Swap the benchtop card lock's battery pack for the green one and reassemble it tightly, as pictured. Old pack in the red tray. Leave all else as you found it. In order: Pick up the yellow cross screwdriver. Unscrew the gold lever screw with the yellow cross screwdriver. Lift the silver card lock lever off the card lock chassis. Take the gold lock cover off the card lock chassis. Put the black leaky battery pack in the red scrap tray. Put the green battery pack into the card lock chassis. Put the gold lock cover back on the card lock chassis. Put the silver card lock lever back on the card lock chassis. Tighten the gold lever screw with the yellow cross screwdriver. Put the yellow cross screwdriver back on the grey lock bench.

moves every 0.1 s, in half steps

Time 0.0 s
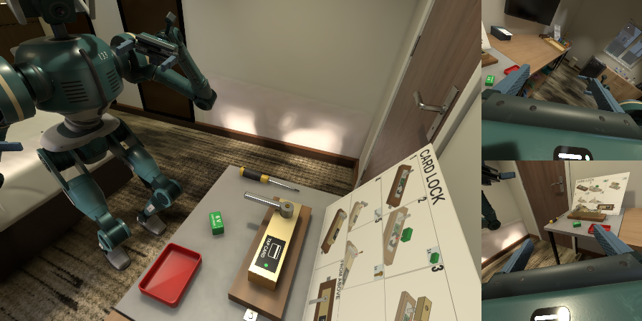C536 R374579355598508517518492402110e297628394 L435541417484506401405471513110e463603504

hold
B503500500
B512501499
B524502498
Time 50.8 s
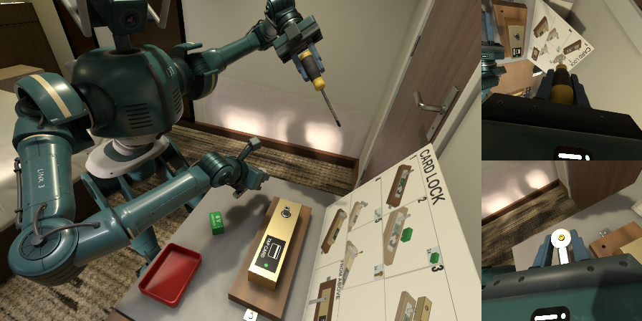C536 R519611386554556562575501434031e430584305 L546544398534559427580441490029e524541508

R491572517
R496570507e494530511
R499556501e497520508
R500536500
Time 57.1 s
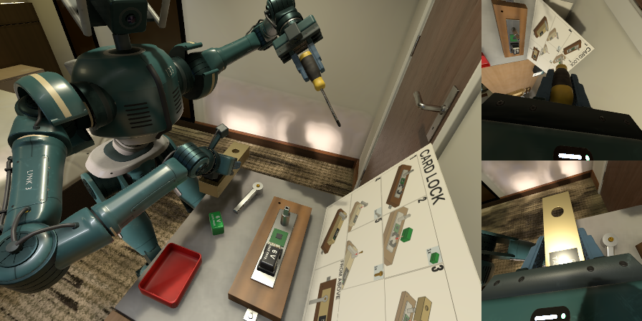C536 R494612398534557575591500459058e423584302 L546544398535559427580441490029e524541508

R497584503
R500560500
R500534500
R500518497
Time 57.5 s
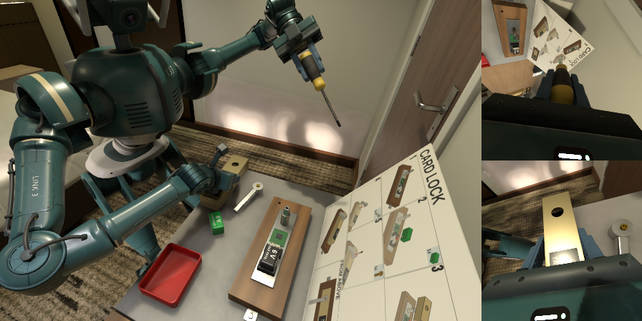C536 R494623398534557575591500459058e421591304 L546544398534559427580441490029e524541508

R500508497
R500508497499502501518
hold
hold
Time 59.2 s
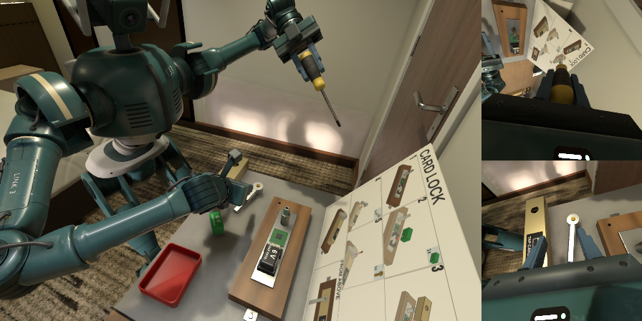C536 R504611370534557575591500458056e416585300 L546544398534559427580441490029e524541508

R542498391
R543498389501500499500
R542498391
R541500392
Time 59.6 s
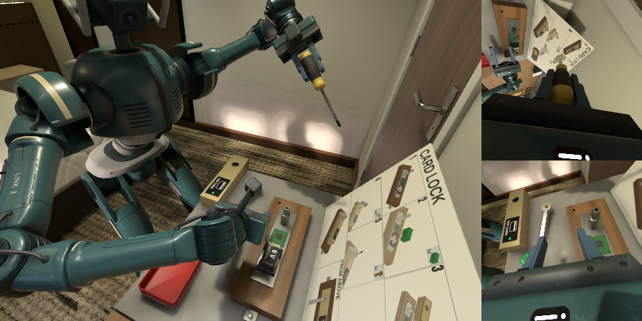C536 R512611349534556575591500459056e418585300 L546544398535559427580441490029e524541508

R542500391500500500500
R540504395
R530520424
R516540459500502500500
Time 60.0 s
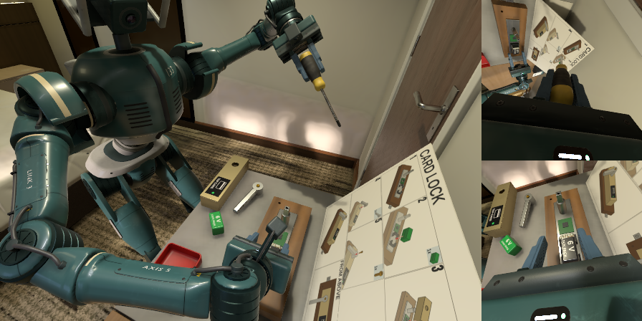C536 R520614328534556576591500459056e427583303 L546544398535559427580441490029e524541508

R506542483
R503532494500500500487
R501518499
hold
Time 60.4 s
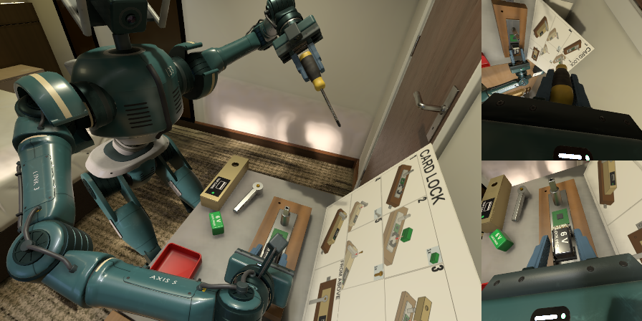C536 R520619326534555576591500459044e429585305 L546544398534559427580441490029e524541508

hold
hold
hold
R500500500500502500460
R499498499500500500460
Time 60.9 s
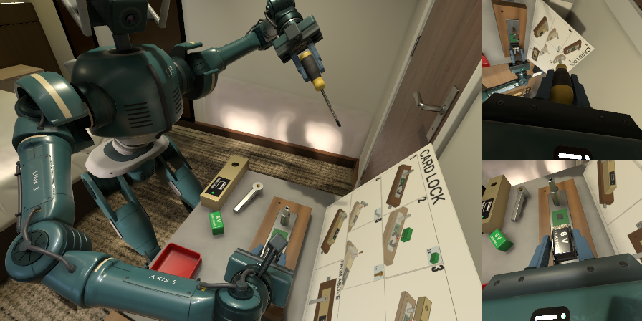C536 R520619326534556576591500458036e429585305 L546544398534559427580441490029e524541508

R499500499500500500460
R500498500
R500492500
R500482500
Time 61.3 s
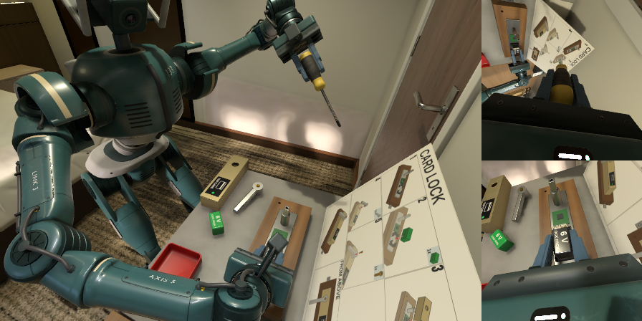C536 R520618326534556576591500458031e428585305 L546544398534559427580441490029e524541508

R500466500
R493456498
R458464493500498500500e457482475
R420480488
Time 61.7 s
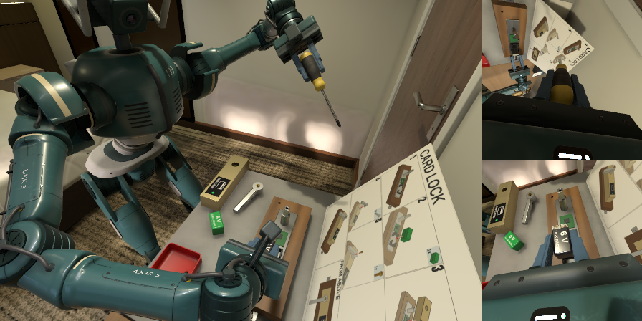C536 R517611326534556576591500459031e425582302 L546544398534559427580441490029e524541508

R393498484500498500500
R383508485500496500500
R380514485
R380514485501496501500
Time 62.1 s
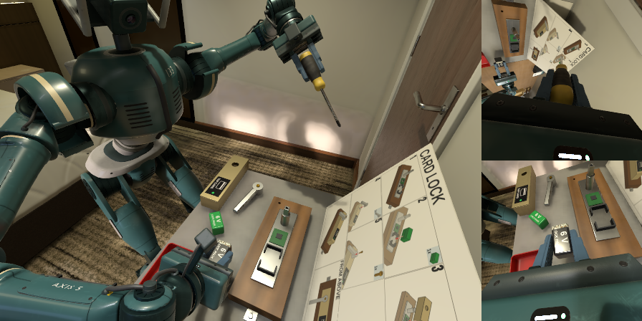C536 R490612322533556576592500460031e401582296 L546544398534559427580441490029e524541508

R380514482501494501500
R384514483
R405512488
R431508491501498499500
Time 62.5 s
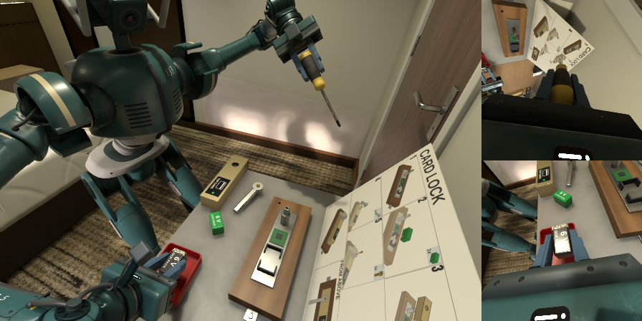C536 R470615319532556576592500462031e380578297 L546544398534559427580441490029e524541508

R462504495
hold
hold
hold
hold
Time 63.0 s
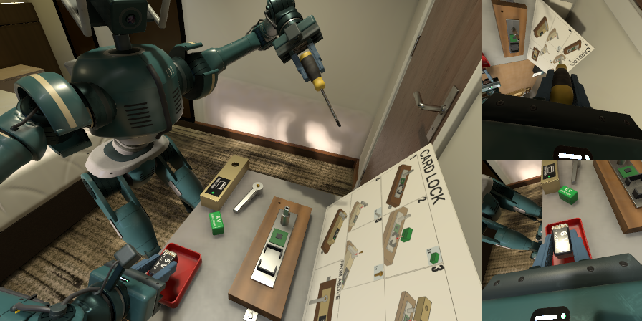C536 R465615318531556577593500462031e376577298 L546544398535559427580441490029e524541508

R504508507
R508518514500498500500
R508532514
R507540510
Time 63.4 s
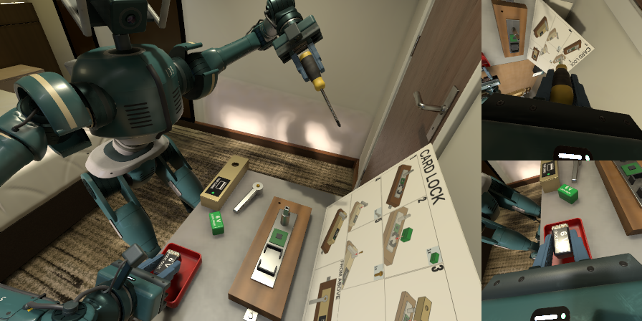C536 R466619320531556577593500463031e377579298 L546544398535559427580441490029e524541508

R503538506
R500528500
R500518500
R500512500
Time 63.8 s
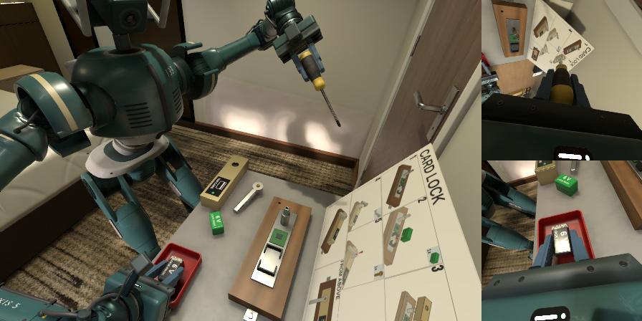C536 R467626321531556577593500463031e378581298 L546544398534559427580441490029e524541508

R500506500
R500504500500500500513
hold
hold
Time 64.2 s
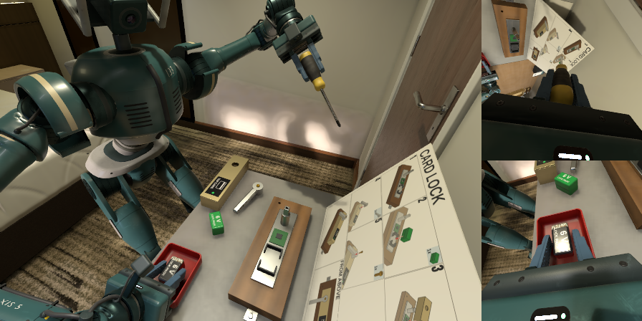C536 R467627321531556577593500463043e378582298 L546544398534559427580441490029e524541508

hold
hold
hold
R499488499
R499476499
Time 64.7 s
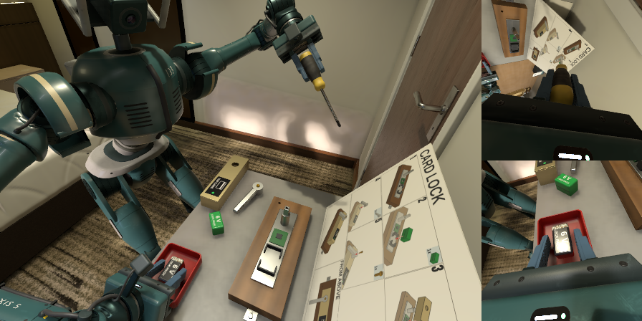C536 R467626321531556577593500463044e378581298 L546544398534559427580441490029e524541508

R500460500
R504452507499496501513
R523468536496480501500e543496490
R544490566493462501500
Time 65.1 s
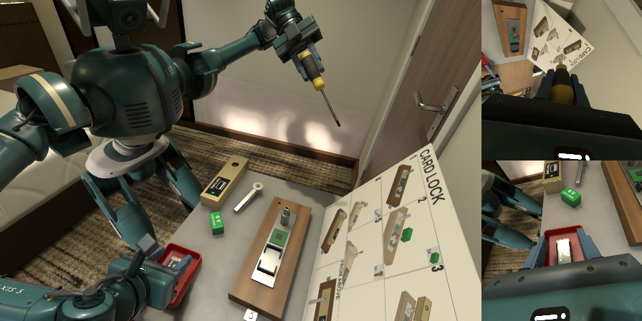C536 R468618324526557578595500469054e381579297 L545544398535559427580441490029e524541508

R555502583490452501500
R553504582492450500500
R553504582494450500500
R552502578497452500500
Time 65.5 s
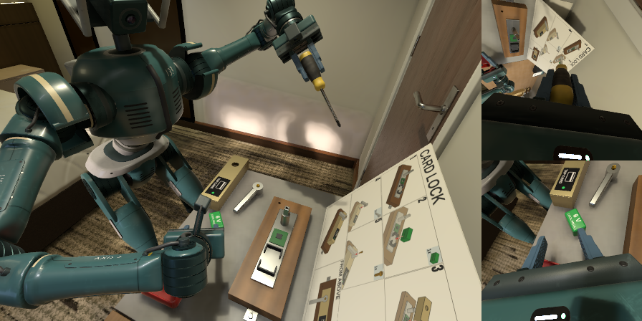C536 R482618344493562578600499510057e407585298 L546544398535559427580441490029e524541508

R542500565499460501500
R530500546500472500500
R516500526500486500500
hold
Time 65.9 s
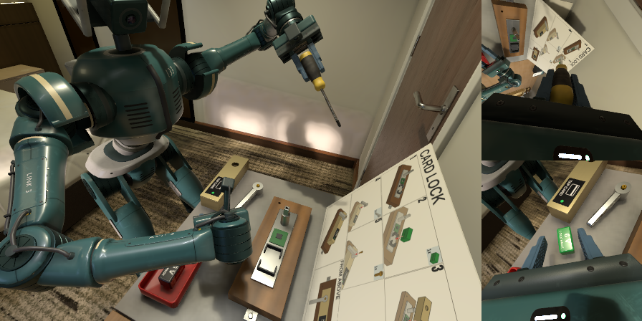C536 R487618353478562576596500527057e424586303 L546544398535559427580441490029e524541508

R500500500
hold
hold
hold
R501512504500500500497
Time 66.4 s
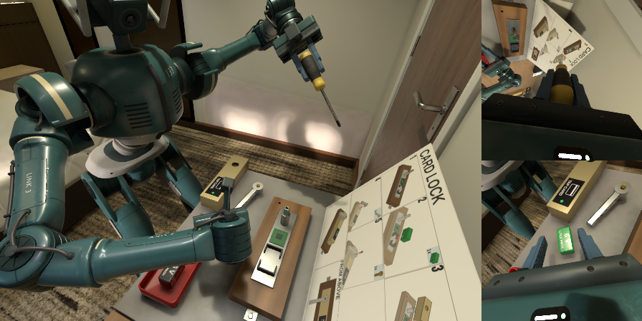C536 R487618353479562576596500527057e424586303 L546544398534559427580441490029e524541508

R501526510500502500500
R498534513
R498534513
R498530510
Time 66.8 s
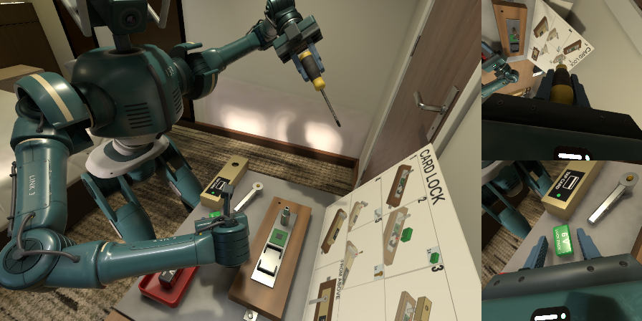C536 R487626355479562576597500526054e423589304 L546544398535559427580441490029e524541508

R500522506
R500510503
hold
hold
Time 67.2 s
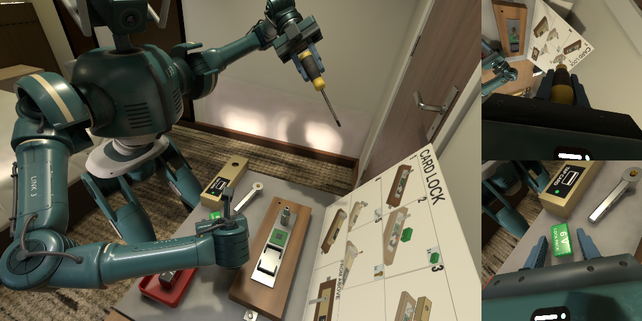C536 R487628356479562576597500526054e423590305 L546544398535559427580441490029e524541508

R500500500500502500460
R500500500500500500460
R500500500500500500460
R500500500500500500460
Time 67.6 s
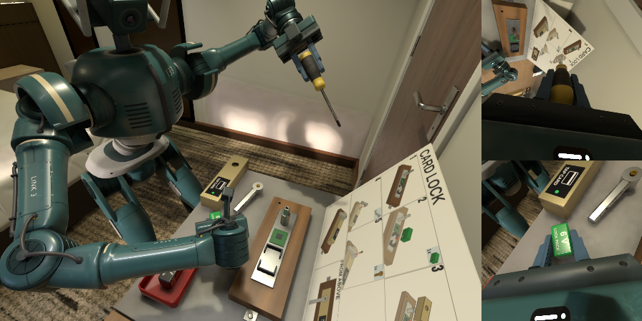C536 R487628356480562576597500526031e423590305 L546544398534559427580441490029e524541508

hold
hold
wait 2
R500488500
R499474499
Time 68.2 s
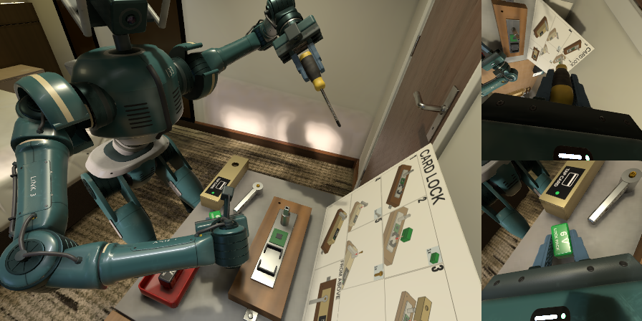C536 R487626356480562576597500526031e423590304 L546544398534559427580441490029e524541508

R500454500
R504438496500502500500e503468489
R526434478499514501500
R550442457497530500500
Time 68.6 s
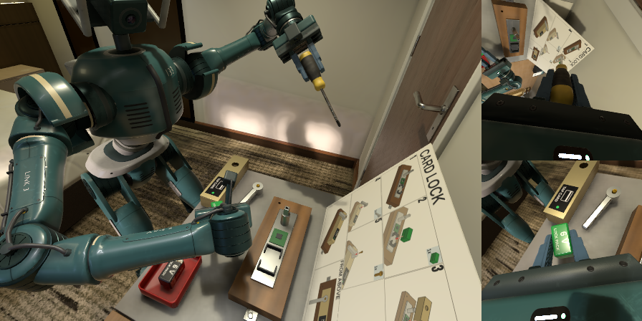C536 R491614353485562577598501519031e424584302 L546544398535559427580441490029e524541508

R576464435496546498500
R592484420496556498500
R601494412500560500500
R599498413501558499500
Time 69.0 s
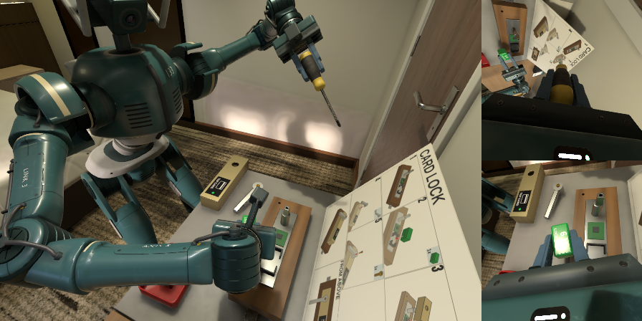C536 R507610338512563576599501484031e426581302 L546544398535559427580441490029e524541508

R579510430503548497500
R558522450503534497500
R530528474501518499500
R510524493
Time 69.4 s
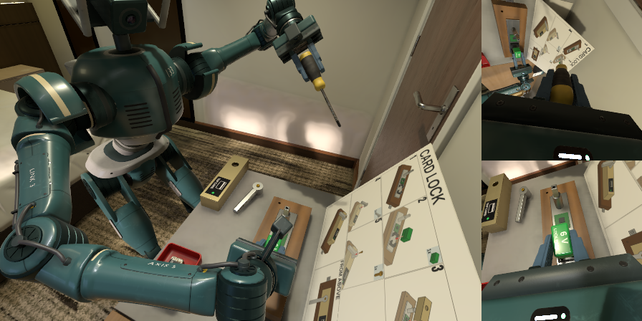C536 R520614326532562572591500459031e429581304 L546544398534559427580441490029e524541508

R500514500500502500500
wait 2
R500500500
hold
R500502500
R500504500499500499500
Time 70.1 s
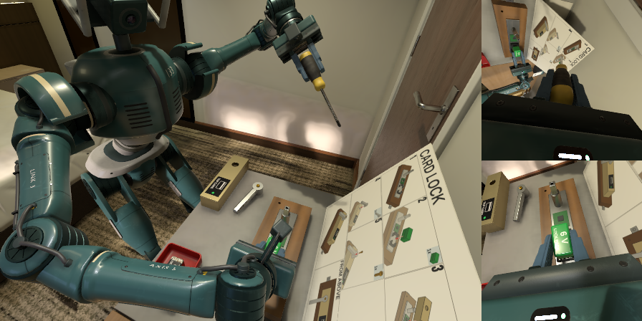C536 R520616326532562572591500459031e429582304 L546544398534559427580441490029e524541508

R500508500
R500510500
R501512499
R501512499
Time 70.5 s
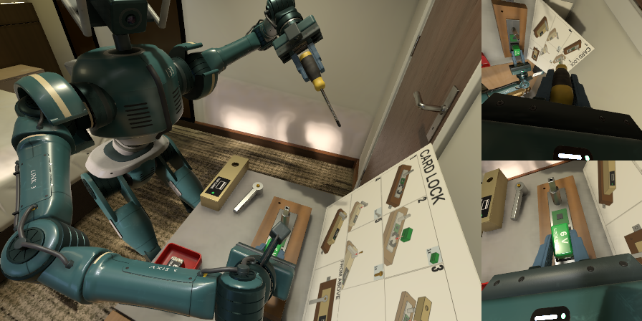C536 R520618326533562571591500459031e429583304 L546544398534559427580441490029e524541508

R500512500
R500510500
R500506500
hold
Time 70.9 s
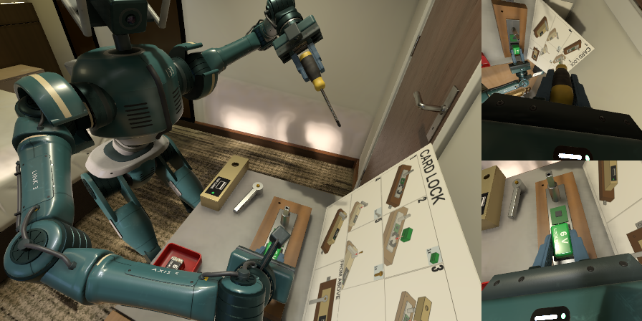C536 R520620326533562571591500459031e429584305 L546544398534559427580441490029e524541508

hold
R500500500500500500514
hold
hold
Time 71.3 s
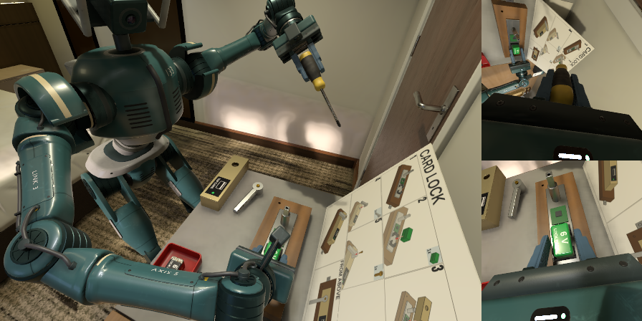C536 R520620326533562571591500459045e429584305 L546544398534559427580441490029e524541508

hold
R500496500
R500486500
R500472500
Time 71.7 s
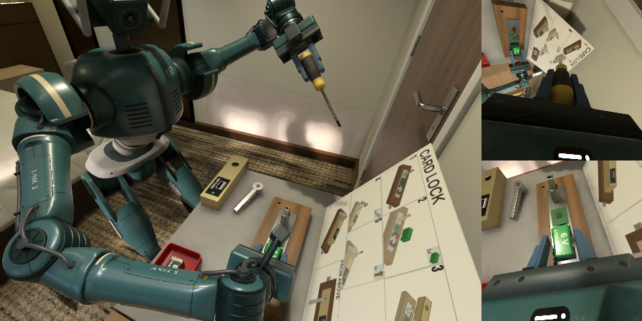C536 R520618326533562571591500459045e429584305 L546544398534559427580441490029e524541508

R500462500
R491462520500500500536
R478474552
R467490581503500500500e457504483
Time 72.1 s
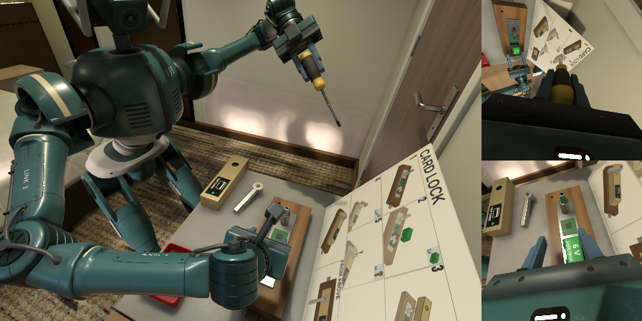C536 R518611333533562571591499458062e426582302 L546544398534559427580441490029e524541508

R461502595
R458508601503500500500
R458510601
R458510598503500500500
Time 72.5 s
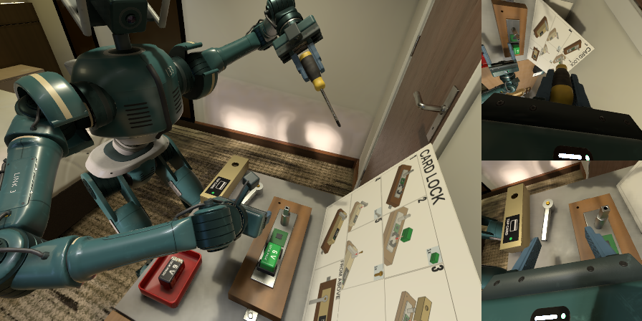C536 R509613355533561572591500458081e417584300 L546544398534559427580441490029e524541508

R458510598504500499500
R458512601
R460510600
R460510600501500499500
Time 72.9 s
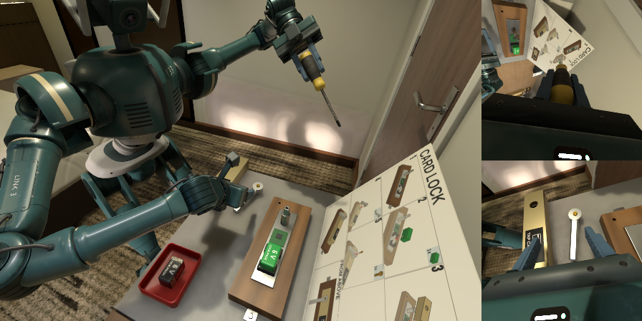C536 R500615377534559573591500458081e415587300 L546544398534559427580441490029e524541508

R460510600
R463508588503500500500
R472506569503500500500e518506507
R482504545e514502503
